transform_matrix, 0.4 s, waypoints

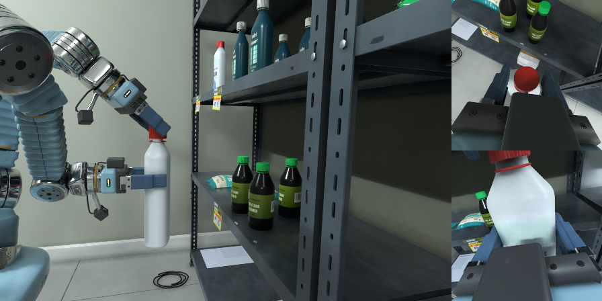R 480 32 168, 100 2 0, 2 -100 0, 83. L 477 32 283, 72 24 -65, 32 -95 0, 54. Camera 451 -643 307, 27 96 -11, 96 -27 2
right matrix: 0.005 0.024 1.000 0.480 0.002 -1.000 0.024 0.032 1.000 0.002 -0.005 0.168; gripper: 0.083
left matrix: 0.618 0.316 0.720 0.477 0.208 -0.949 0.238 0.032 0.758 0.003 -0.652 0.283; gripper: 0.054

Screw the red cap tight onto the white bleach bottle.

right matrix: 0.000 0.024 1.000 0.480 0.002 -1.000 0.024 0.032 1.000 0.002 -0.001 0.170; gripper: 0.073
left matrix: 0.662 0.490 0.567 0.480 0.379 -0.872 0.311 0.034 0.647 0.009 -0.763 0.284
